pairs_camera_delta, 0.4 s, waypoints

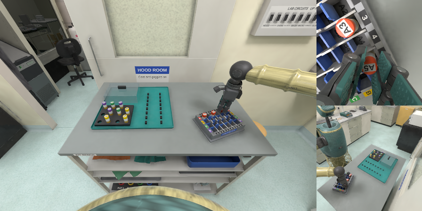R 372 15 696, 0 75 67, 42 -60 67, 20. Head 11 42. Camera 554, 0 -75 -66

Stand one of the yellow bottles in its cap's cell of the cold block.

position x=-1 y=-1 z=-1 rotation rx=+0.0 ry=+0.3 rz=+0.3 grip=+15 | head pan=+0.1 tilt=+0.0
